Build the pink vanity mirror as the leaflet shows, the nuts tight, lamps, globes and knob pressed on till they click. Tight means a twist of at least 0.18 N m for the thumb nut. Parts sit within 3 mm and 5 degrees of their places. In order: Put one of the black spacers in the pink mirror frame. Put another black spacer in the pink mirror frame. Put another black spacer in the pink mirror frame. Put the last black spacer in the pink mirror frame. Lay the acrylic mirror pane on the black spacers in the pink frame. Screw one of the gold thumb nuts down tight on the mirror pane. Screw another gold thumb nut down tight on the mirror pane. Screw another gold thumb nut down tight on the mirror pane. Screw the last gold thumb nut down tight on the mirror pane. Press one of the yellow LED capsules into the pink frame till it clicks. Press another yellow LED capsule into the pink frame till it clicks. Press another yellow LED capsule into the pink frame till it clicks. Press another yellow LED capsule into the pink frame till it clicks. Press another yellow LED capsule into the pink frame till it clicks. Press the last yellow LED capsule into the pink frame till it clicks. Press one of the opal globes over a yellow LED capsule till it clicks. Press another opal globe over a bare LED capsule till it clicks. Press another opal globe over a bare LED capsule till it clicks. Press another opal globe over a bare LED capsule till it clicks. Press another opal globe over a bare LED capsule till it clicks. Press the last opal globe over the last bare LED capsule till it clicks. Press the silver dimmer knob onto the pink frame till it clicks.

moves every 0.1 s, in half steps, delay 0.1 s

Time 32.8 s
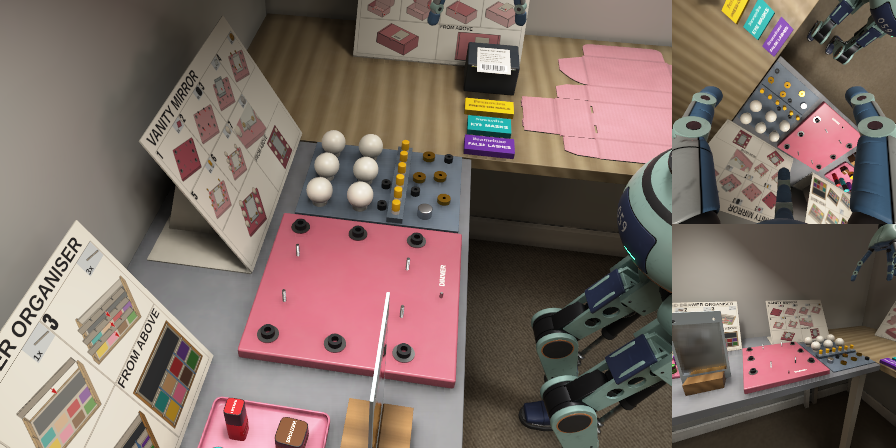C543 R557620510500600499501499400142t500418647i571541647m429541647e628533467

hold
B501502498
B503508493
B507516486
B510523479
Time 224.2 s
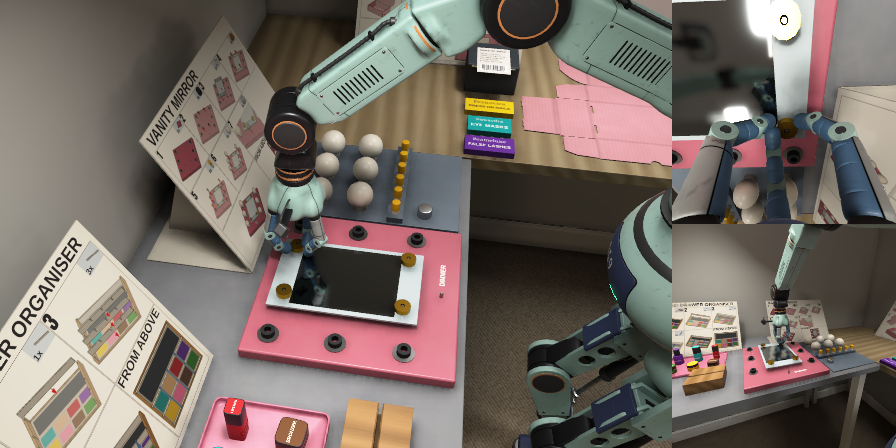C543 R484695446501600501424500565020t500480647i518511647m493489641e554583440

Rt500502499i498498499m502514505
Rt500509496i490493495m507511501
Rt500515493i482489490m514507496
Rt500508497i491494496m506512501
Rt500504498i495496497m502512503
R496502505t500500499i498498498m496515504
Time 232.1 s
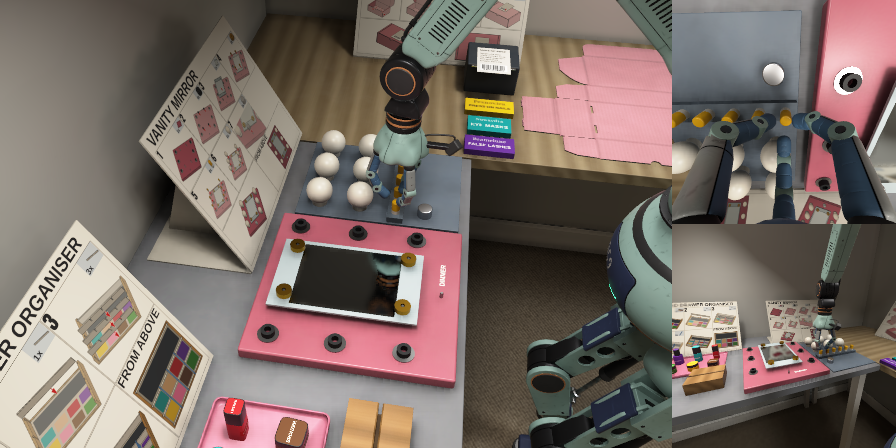C543 R528693477500600500435499424023t500481647i517509646m483510647e574560456

R499516497
R499532496
R499534497
R500526500t500506500i496498500m505497500
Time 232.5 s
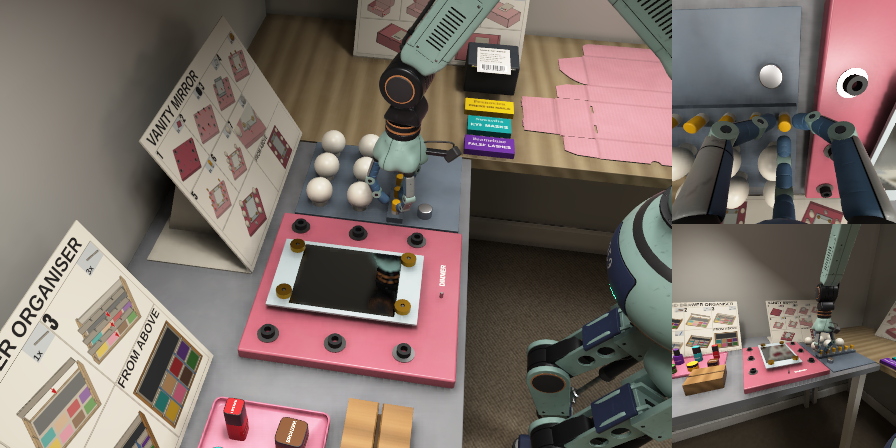C543 R528698476500600500434500425023t500481647i517509646m483510647e572562457

R500516500
Rt500506500i496498500m505497500
Rt500506500i496498500m505497500
R500500500t500501500i499500500m505497500
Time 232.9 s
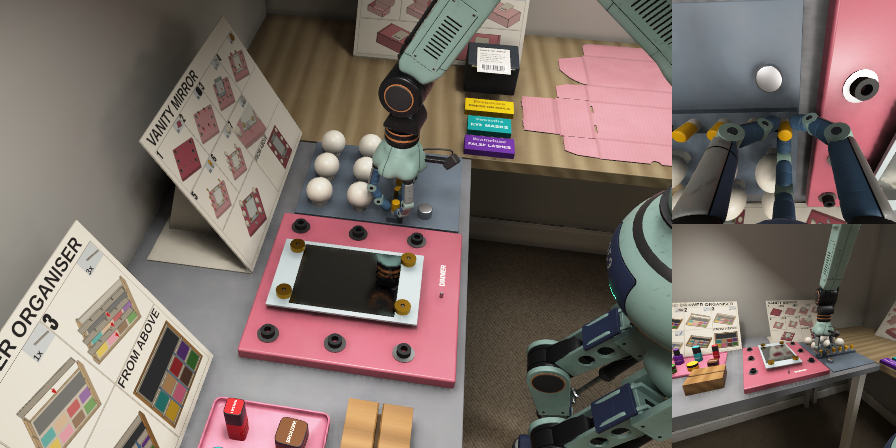C543 R528700477500600500434500425014t500486647i514508647m487507647e570565457

Rt500504498i496498498m505497498
Rt500510494i488493493m512493492
R500500500t500513493i484491491m515491490
R500484500i485491491
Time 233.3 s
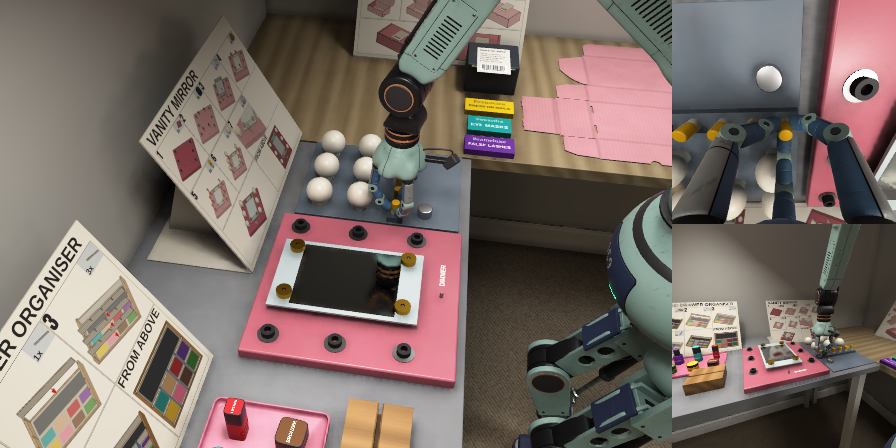C543 R528700477500600500434500425011t500488647i513508646m489506647e570565457

R497464497m514492491
R487450478
R469446457
R451456436
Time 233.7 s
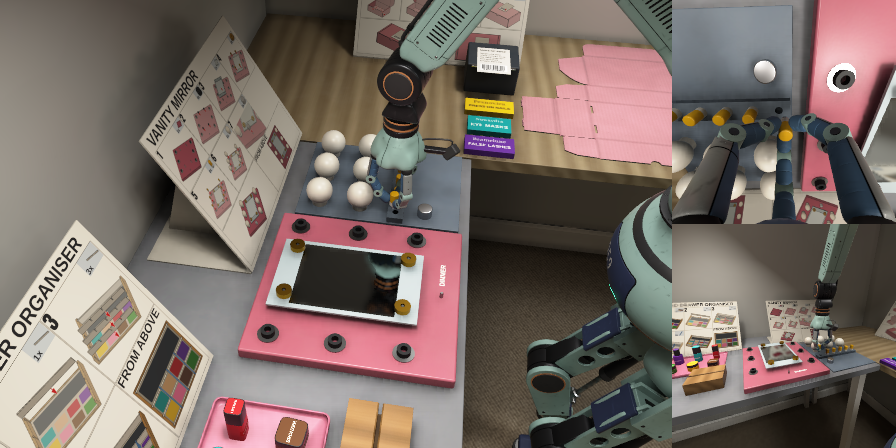C543 R525692473500600500434499425010t500488646i513507646m489506646e573561455

R441472422t500512494i485491491
R433480413t500513493i484490490m515491490
R433486413500500500500
R432490410i483490490m516491490
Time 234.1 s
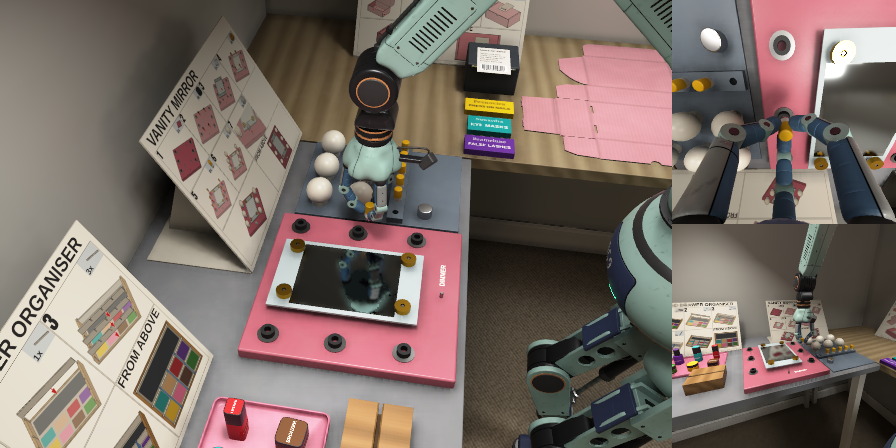C543 R512686456500600500434500425010t500488646i513507646m489506646e571560446

R433492413500498500500t500514493i482489489m517490489
R434494411t500515492i481489488m518490488
R434496411i480488487m519489487
R432500410
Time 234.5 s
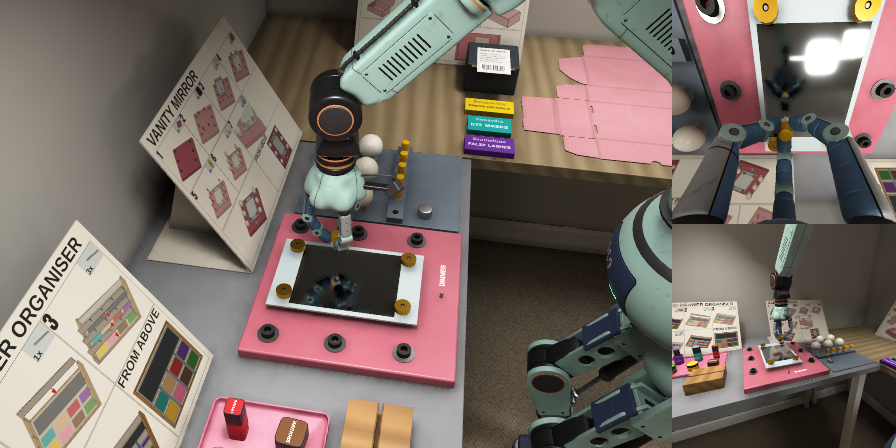C543 R497684437501600501435501424010t500488646i513507646m489506646e565566437

R433504413
R434506411
R435510413
R441516422
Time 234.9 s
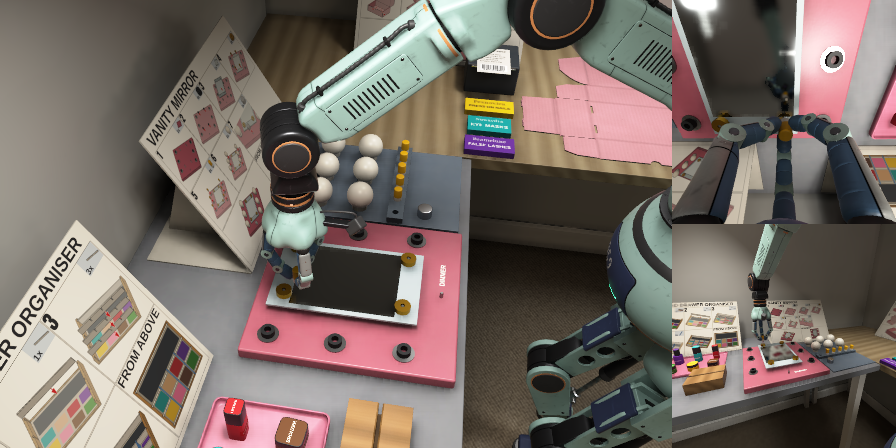C543 R483685418501600500435501424010t500488646i513507646m490506646e558577427

R449522433
R467526456
R483524477
R493514491499498502500
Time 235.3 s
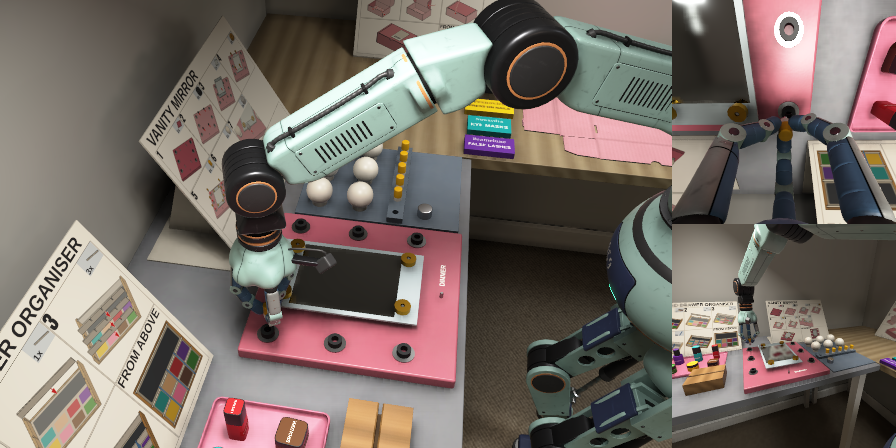C543 R474690405501600500435501424010t500488646i513507646m490506646e552592419

hold
R500500500499500502500
hold
hold
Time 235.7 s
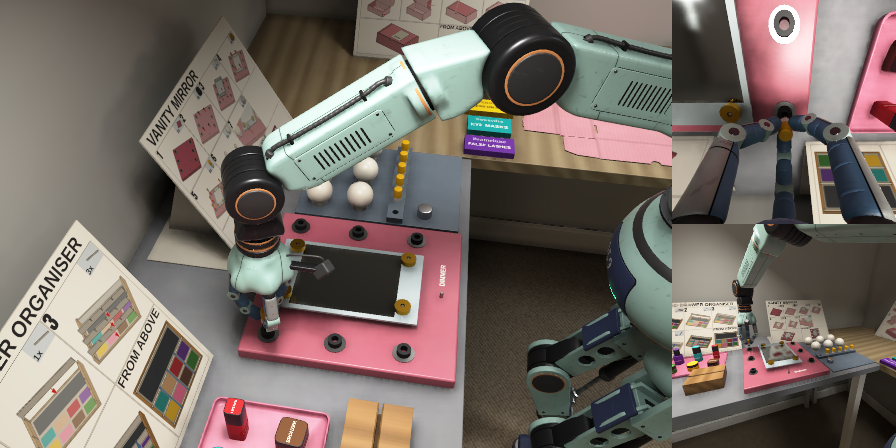C543 R473691405500600500436500423010t500488646i513507646m490506646e551593419

hold
R499502502
R497506503
R497508501
R500510500
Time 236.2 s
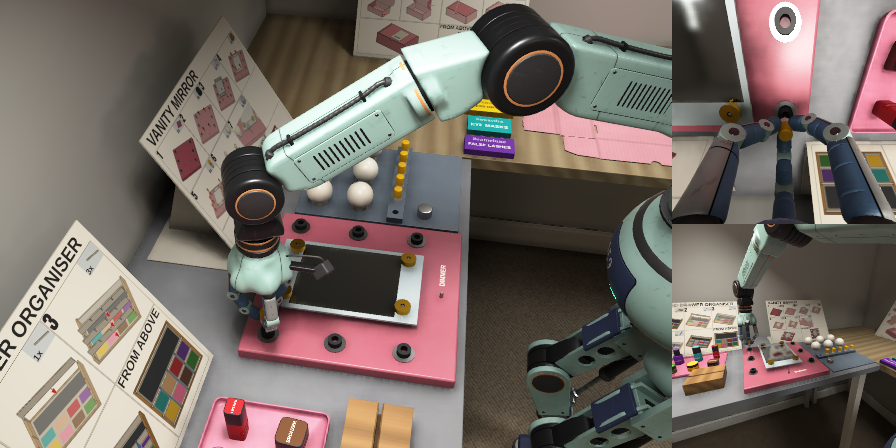C543 R473692405500600500436500423010t500488646i513507646m490506646e551594419

R500510500
R500510500
R500508500
R500508500
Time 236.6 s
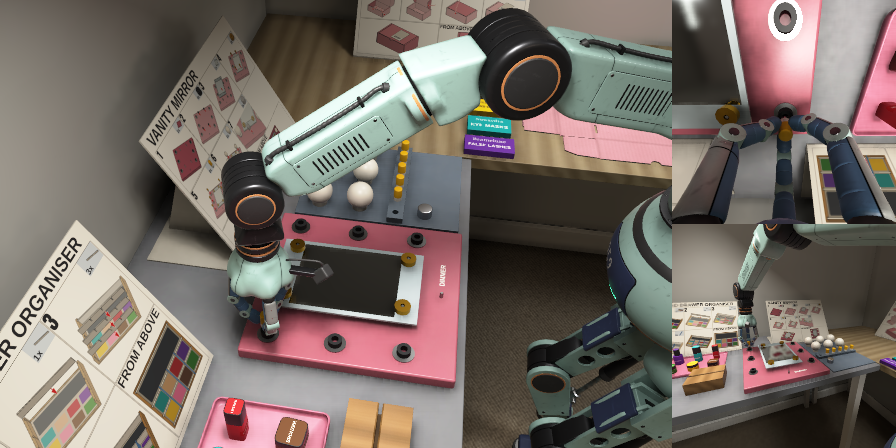C543 R473694405500600500436500423010t500488646i513507646m490506646e550595419

R500512500
R500500500
R500500500
hold
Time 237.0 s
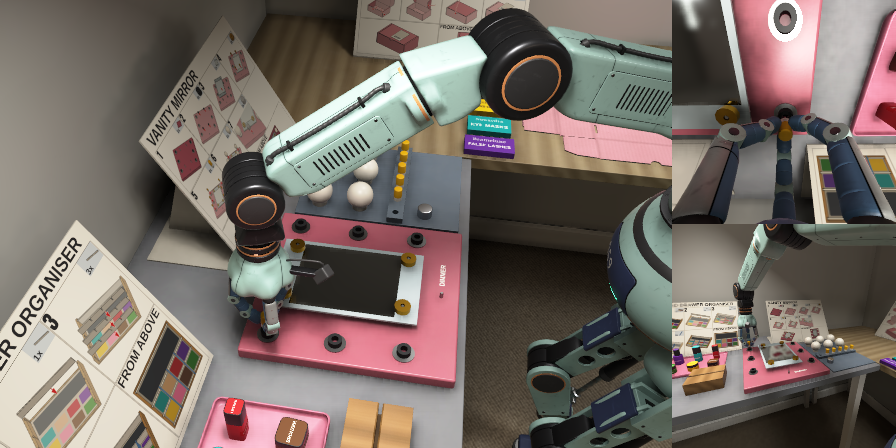C543 R473694405500600500436500423010t500488646i513507646m490506646e550595419

hold
hold
hold
R500496500
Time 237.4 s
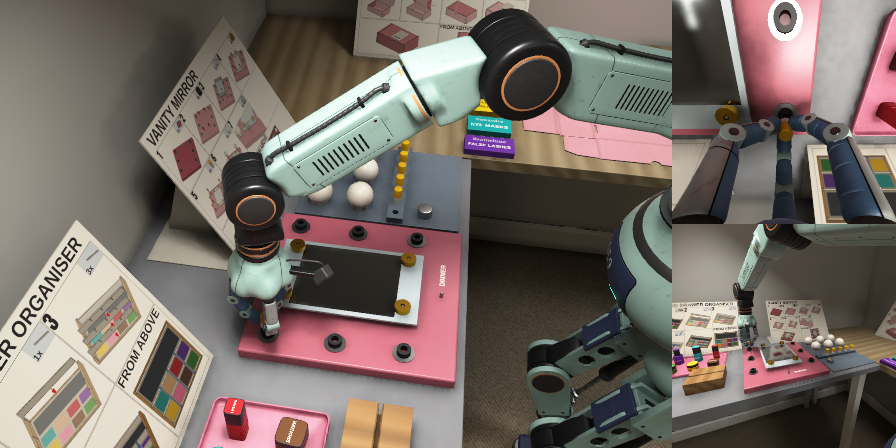C543 R473694405500600500436500423010t500488646i513507646m490506646e550595419

R500492500
hold
Rt501516491m518490488
hold
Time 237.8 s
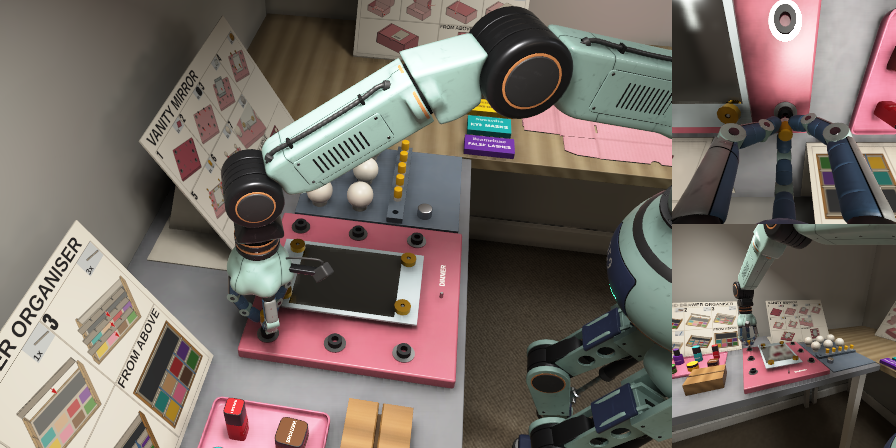C543 R473693405500600500436500423010t500488646i513507646m490506646e551595419

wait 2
R501500498
R501502498
R500506500
R502508501
R500508500
